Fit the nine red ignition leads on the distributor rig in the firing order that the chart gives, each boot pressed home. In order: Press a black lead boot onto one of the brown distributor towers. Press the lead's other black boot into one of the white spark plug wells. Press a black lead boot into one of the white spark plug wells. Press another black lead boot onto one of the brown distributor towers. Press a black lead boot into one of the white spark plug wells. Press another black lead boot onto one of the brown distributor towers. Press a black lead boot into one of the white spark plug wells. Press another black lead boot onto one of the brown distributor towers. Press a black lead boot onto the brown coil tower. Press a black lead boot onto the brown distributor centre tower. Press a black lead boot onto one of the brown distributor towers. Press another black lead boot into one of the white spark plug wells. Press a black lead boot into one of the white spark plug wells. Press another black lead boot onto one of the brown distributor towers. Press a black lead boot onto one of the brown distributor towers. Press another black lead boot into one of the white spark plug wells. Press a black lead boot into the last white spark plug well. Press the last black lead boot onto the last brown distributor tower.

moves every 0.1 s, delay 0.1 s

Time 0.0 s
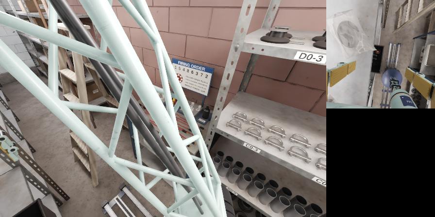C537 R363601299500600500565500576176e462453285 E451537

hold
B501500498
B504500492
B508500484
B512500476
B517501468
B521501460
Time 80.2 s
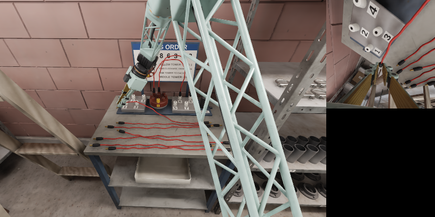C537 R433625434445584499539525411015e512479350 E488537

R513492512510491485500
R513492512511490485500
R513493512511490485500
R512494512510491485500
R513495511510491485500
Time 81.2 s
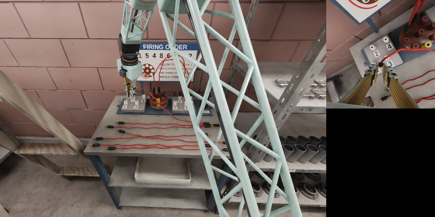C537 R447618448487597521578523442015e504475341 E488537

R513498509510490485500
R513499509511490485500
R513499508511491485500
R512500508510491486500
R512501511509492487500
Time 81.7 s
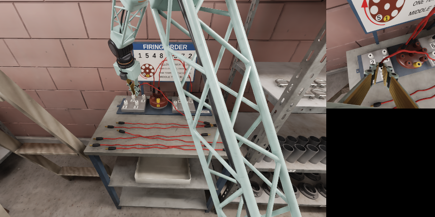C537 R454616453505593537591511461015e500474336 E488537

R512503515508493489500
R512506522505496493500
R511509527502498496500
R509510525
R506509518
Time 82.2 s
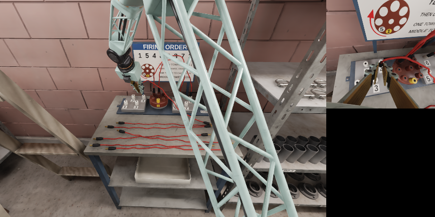C537 R460618463514587547596500471015e497477340 E488537

R503507509502500500500
R501505504
hold
hold
R501501499
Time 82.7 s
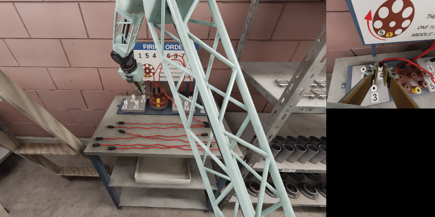C537 R462621469514586548596500471015e497480344 E488537

hold
hold
R500500500
R500502500
R500506499500501498500
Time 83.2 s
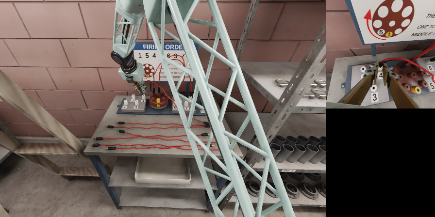C537 R462621469514587548596500471015e497480344 E488537

R500509500
R500511500
R500508500
hold
R500502500
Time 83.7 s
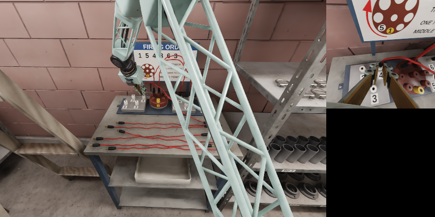C537 R462625469516586549596499471015e495482345 E488537

hold
hold
R500508500
R500514500
R500517500
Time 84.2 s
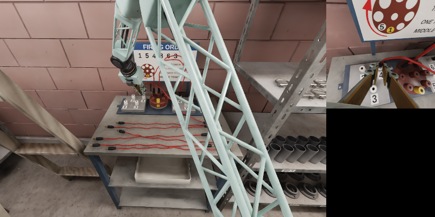C537 R462626469516586548596499471015e495482346 E488537

R500516500
R500514500
R500511500497500500500
R500505500
R500500500
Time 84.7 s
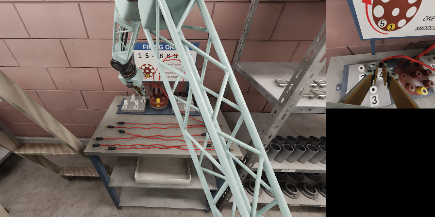C537 R462628469517586549595498470015e494483347 E488537

R500499500
hold
hold
R500500500500500500510
R499500500500500500500
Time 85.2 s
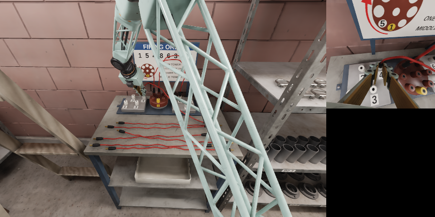C537 R462628469517586548595498470015e494483347 E488537

R499499498
R498496494
R496491487
R494486479
R496485470498498499500
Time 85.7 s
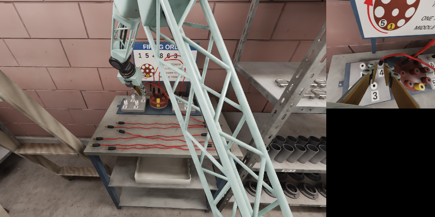C537 R461626465517586548595498470025e494482345 E488537

R501486463496497499500
R512490460492494498500
R523494459488491496500
R531498461486489495500
R534499463484488495500
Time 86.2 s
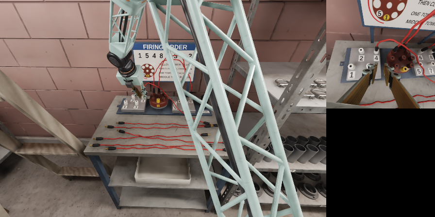C537 R466620445515590541598491482025e499471332 E488537

R536499466484488495500
R537501468483488495500
R536501471484488495500
R537502473484488495500
R537503476484488494500
